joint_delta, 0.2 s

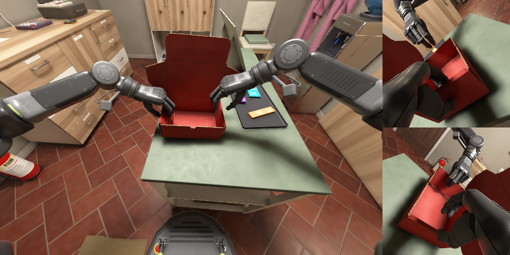R joints 102 48 -81 96 121 -61 -48, 519 -112 124, 10 17 -98, 2 98 18, 32, tips 15 23 124, 24 70 125, 6 70 125, -10 40 66, -21 39 60. L joints 98 49 -86 93 128 -55 -60, 524 108 75, 8 -26 -96, 2 97 -26, 21, tips 16 -28 123, 22 -64 123, 6 -64 123, -10 -45 58, -22 -41 51. Torso joints 170. Base. Head 0 41. Camera 168 1 443, 62 0 -78, 1 -100 0

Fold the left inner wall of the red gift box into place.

R472509506503505519478499t500500500i500500500m500500500r500500500l500500500 L475503508495508510476486t500496499i500501500m500501500r500500500l500500500 B500500500 E499500
